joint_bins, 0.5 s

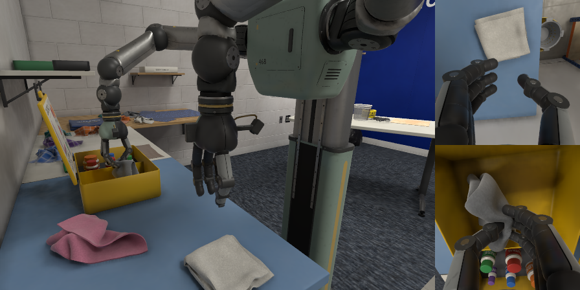R joints 98 43 -124 88 -58 10 135, 567 -294 113, 1 8 -100, 100 1 1, 6, tips 0 -13 145, 23 2 146, 0 11 148, -23 6 146. L joints 109 43 -118 117 -71 6 61, 467 220 202, 0 1 -100, 17 98 0, 30, tips 0 25 145, 23 -23 146, 0 -23 147, -23 -23 147. Torso joints 773. Base. Camera 676 580 412, -49 -83 -28, -86 51 1

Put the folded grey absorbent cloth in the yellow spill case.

123 122 128 116 129 132 125 0 128 128 128 128 128 128 128 128 128 128 128 128 128 128 128 128 128 128 128 62 128 128 128 128 128 128 128 128 128 128 128 128 128 128 128 128
